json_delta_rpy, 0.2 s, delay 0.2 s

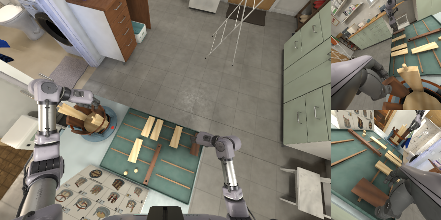R 294 -213 68, 0 0 -100, 33 94 0, 64, tips 15 7 124, 24 86 126, 5 86 125, -11 40 66, -27 38 59. L 474 410 238, -2 9 -100, -20 98 9, 9, tips 15 -35 123, 22 -59 125, 5 -59 125, -12 -43 56, -28 -40 51. Base. Head 0 69. Camera 216 0 856, 36 0 -93, 0 -100 0

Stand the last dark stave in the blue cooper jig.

{"right": {"grip": 0.67}, "left": {"position": {"x": -0.7, "y": -1.1, "z": -4.6}, "grip": 0.00}}
